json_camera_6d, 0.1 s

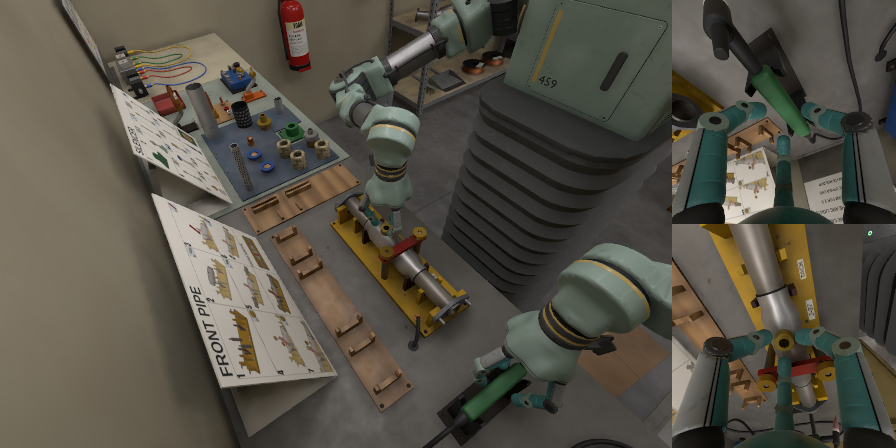R 115 -3 739, 7 65 76, 96 15 -22, 33, tips 0 -24 146, 21 11 146, -23 14 147. L 260 244 507, -16 74 65, 53 62 -57, 46, tips 0 31 147, 27 -16 146, -27 -16 147. Base. Camera 687, -7 -64 -76
{"right": {"position": [0.115, -0.003, 0.739], "rotation": [0.254, -0.745, 0.616, 0.965, 0.151, -0.215], "gripper": 0.033, "thumb": [0.000, -0.024, 0.146], "index": [0.021, 0.011, 0.146], "middle": [-0.023, 0.014, 0.147]}, "left": {"position": [0.260, 0.244, 0.507], "rotation": [0.833, -0.252, 0.493, 0.529, 0.624, -0.575], "gripper": 0.046, "thumb": [0.000, 0.031, 0.147], "index": [0.027, -0.016, 0.146], "middle": [-0.027, -0.016, 0.147]}, "base": [0.000, 0.000, 0.000]}

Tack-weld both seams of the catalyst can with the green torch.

{"right": {"position": [0.091, -0.049, 0.737], "rotation": [0.532, -0.616, 0.581, 0.841, 0.307, -0.445], "gripper": 0.033, "thumb": [0.000, -0.025, 0.146], "index": [0.022, 0.012, 0.146], "middle": [-0.022, 0.012, 0.147]}, "left": {"position": [0.256, 0.262, 0.523], "rotation": [0.834, -0.252, 0.490, 0.529, 0.618, -0.582], "gripper": 0.047, "thumb": [0.000, 0.031, 0.147], "index": [0.028, -0.016, 0.147], "middle": [-0.027, -0.016, 0.147]}, "base": [0.000, 0.000, 0.000]}
